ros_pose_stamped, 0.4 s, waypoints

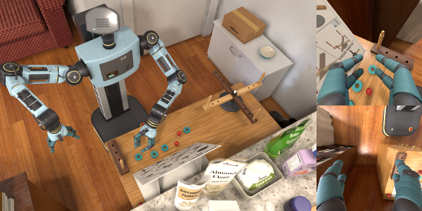R 322 -427 931, 0 0 -100, 0 100 0, 112, tips 19 -66 131, 19 66 131, -19 66 131, -19 -66 131. L 520 -107 830, 26 -66 -71, -93 -37 0, 26, tips 19 21 131, 19 -21 131, -19 -21 131, -19 21 131. Base. Camera 1011 -355 2087, -44 31 -84, 56 83 2
right_pose: {position: {x: 0.3224, y: -0.4272, z: 0.9309}, orientation: {x: 0.000, y: -1.000, z: 0.000, w: 0.001}}
right_gripper: {position: 0.1117}
right_thumb: {thumb_x: 0.0186, thumb_y: -0.0659, thumb_z: 0.1312}
right_index: {index_x: 0.0186, index_y: 0.0657, index_z: 0.1312}
right_middle: {middle_x: -0.0186, middle_y: 0.0657, middle_z: 0.1312}
right_ring: {ring_x: -0.0186, ring_y: -0.0657, ring_z: 0.1312}
left_pose: {position: {x: 0.5203, y: -0.1071, z: 0.8298}, orientation: {x: 0.764, y: -0.519, z: 0.316, w: 0.216}}
left_gripper: {position: 0.0265}
left_thumb: {thumb_x: 0.0187, thumb_y: 0.0214, thumb_z: 0.1311}
left_index: {index_x: 0.0186, index_y: -0.0213, index_z: 0.1311}
left_middle: {middle_x: -0.0186, middle_y: -0.0210, middle_z: 0.1307}
left_ring: {ring_x: -0.0186, ring_y: 0.0213, ring_z: 0.1309}
base: {forward: 0.0000, left: 0.0000, turn_left: 0.000}

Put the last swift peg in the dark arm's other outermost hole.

left_pose: {position: {x: 0.5040, y: -0.1877, z: 0.7806}, orientation: {x: 0.764, y: -0.519, z: 0.317, w: 0.216}}
left_gripper: {position: 0.0267}
left_thumb: {thumb_x: 0.0187, thumb_y: 0.0215, thumb_z: 0.1311}
left_index: {index_x: 0.0186, index_y: -0.0216, index_z: 0.1311}
left_middle: {middle_x: -0.0186, middle_y: -0.0213, middle_z: 0.1308}
left_ring: {ring_x: -0.0186, ring_y: 0.0216, ring_z: 0.1310}
base: {forward: 0.0000, left: -0.0001, turn_left: 0.000}
